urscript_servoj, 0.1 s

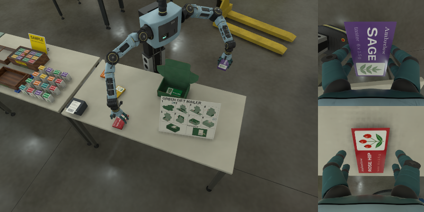R joints 28 87 -70 61 110 -53 -64, 291 -665 851, -1 0 -100, 86 51 0, 108, tips 19 -62 131, 19 62 131, -19 62 132, -19 -63 132. L joints 51 67 -75 89 75 -68 -138, 447 398 864, 0 0 -100, 94 33 0, 77, tips 18 46 131, 19 -48 131, -19 -48 132, -19 46 131. Torso joints 794. Base. Camera 1141 -878 2190, -46 32 -83, 63 77 -4
servoj([0.4845, 1.5104, -1.2137, 1.0638, 1.9257, -0.9260, -1.1118]) # right
rq_move(9) # right
set_thumb([0.019, -0.062, 0.131]) # right
set_index([0.019, 0.062, 0.131]) # right
set_middle([-0.019, 0.062, 0.132]) # right
set_ring([-0.019, -0.063, 0.132]) # right
servoj([0.8846, 1.1741, -1.3105, 1.5446, 1.3150, -1.1905, -2.4168]) # left
rq_move(78) # left
set_thumb([0.018, 0.046, 0.131]) # left
set_index([0.019, -0.048, 0.131]) # left
set_middle([-0.019, -0.048, 0.132]) # left
set_ring([-0.019, 0.046, 0.131]) # left
set_torso([0.794])
set_base([0.000, 0.000, 0.0000])

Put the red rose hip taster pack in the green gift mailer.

servoj([0.4535, 1.4126, -1.2238, 0.9515, 1.9490, -0.8749, -1.1543]) # right
set_ring([-0.019, -0.062, 0.132]) # right
servoj([0.8841, 1.1755, -1.3106, 1.5460, 1.3153, -1.1897, -2.4167]) # left
rq_move(113) # left
set_thumb([0.018, 0.031, 0.131]) # left
set_index([0.020, -0.026, 0.130]) # left
set_middle([-0.018, -0.027, 0.131]) # left
set_ring([-0.018, 0.026, 0.130]) # left
set_base([0.000, 0.000, 0.0003])
